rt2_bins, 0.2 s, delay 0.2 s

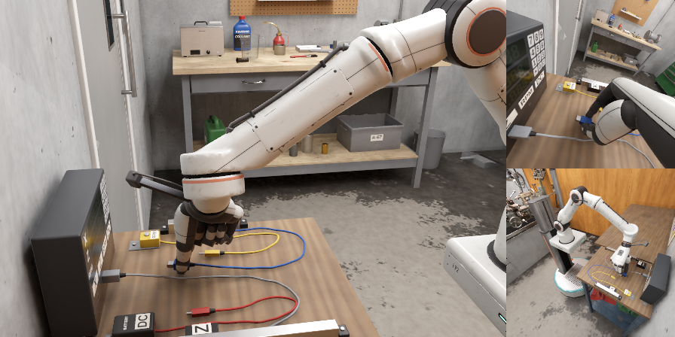R 721 -106 36, 25 -7 -96, -27 -96 0, 2, tips 22 48 176, 23 82 177, 9 62 92, -14 58 81, -31 59 74. Base. Camera 709 646 547, -14 -91 -40, -99 15 0

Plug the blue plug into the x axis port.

0 134 148 138 128 128 140 255 128 128 128 128 128 128 128 129 127 128 128 128 127 128 127 128 128 128
